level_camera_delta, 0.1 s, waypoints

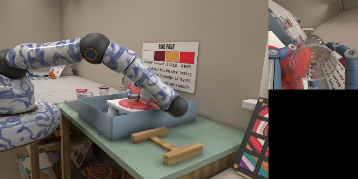R 9 143 884, -56 -15 81, 75 -50 43, 60, tips 0 -40 147, 35 20 146, -29 17 146. Base. Camera 290, 1 18 98, 100 -4 0

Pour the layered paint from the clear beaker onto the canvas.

R504473492517500511485t500515497i482490495m516491495 B500500500
